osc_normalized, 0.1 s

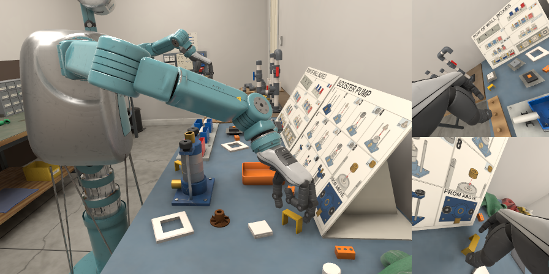R 503 -594 47, 0 0 -100, 37 -93 0, 35, tips 15 12 125, 15 81 125, 6 44 74. L 515 258 234, -1 1 -100, -100 0 1, 16, tips 16 -25 124, 15 -69 126, 7 -44 74. Base. Camera 241 -1037 382, 19 93 -31, 97 -22 -7

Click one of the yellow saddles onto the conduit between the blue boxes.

[-0.001, -0.002, -0.016, 0.000, 0.000, 0.000, 0.39, 0.000, 0.013, 0.000, 0.000, -0.012, 0.000, 0.000, 0.000, 0.000, 0.000, 0.000, 0.000, 0.000, 0.000, 0.000, 0.67, 0.000, 0.000, 0.000, 0.000, 0.000, 0.000, 0.000, 0.000, 0.000, 0.000, 0.000, 0.000]
